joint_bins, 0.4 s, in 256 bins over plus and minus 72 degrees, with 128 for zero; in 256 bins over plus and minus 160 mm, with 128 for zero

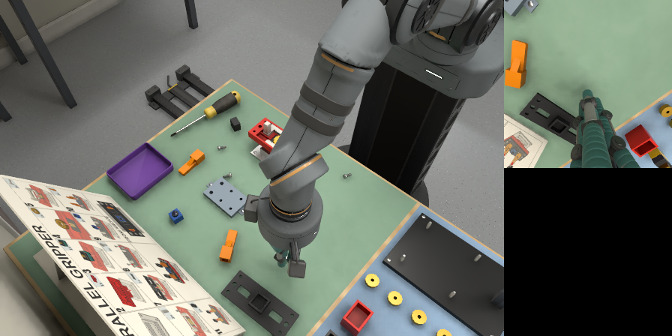R joints -43 44 51 97 -9 36 78, 577 99 44, 1 0 -100, -100 -1 -1, 6. Torso joints 749. Base. Camera 840 297 809, -40 -42 -82, -69 72 -3

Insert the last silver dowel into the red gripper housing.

128 149 111 152 130 119 95 0 128 128 128 128
